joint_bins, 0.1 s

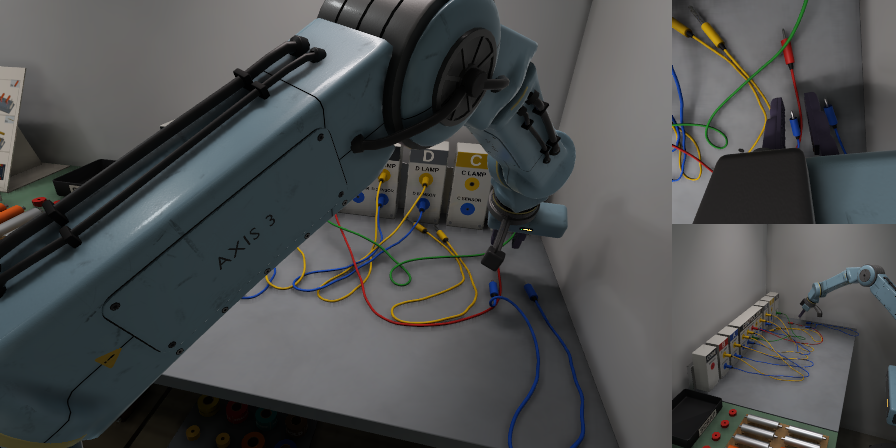R joints 40 55 11 68 4 38 -53, 689 -369 896, 50 -1 -87, -3 -100 -1, 21. Torso joints 493. Base. Camera 39 -253 1238, 86 21 -47, 25 -97 1

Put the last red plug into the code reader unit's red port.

128 129 128 127 128 128 128 73 128 128 128 128
